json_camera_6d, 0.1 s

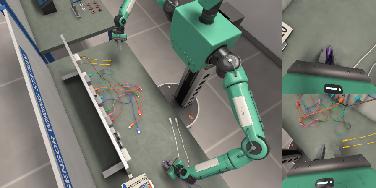R -175 -353 1369, -11 89 44, -99 -14 5, 27. L 162 451 1129, -46 4 89, 68 -63 37, 19. Base. Camera 1216, 3 -48 -88
{"right": {"position": [-0.175, -0.353, 1.369], "rotation": [-0.105, 0.435, -0.894, -0.989, -0.142, 0.046], "gripper": 0.027}, "left": {"position": [0.162, 0.451, 1.129], "rotation": [-0.574, -0.775, -0.263, 0.680, -0.631, 0.374], "gripper": 0.019}, "base": [0.000, 0.000, 0.000]}

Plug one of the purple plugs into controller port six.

{"right": {"position": [-0.175, -0.352, 1.368], "rotation": [-0.104, 0.435, -0.894, -0.989, -0.142, 0.046], "gripper": 0.027}, "left": {"position": [0.162, 0.451, 1.131], "rotation": [-0.575, -0.776, -0.258, 0.681, -0.629, 0.374], "gripper": 0.019}, "base": [0.000, 0.000, 0.000]}
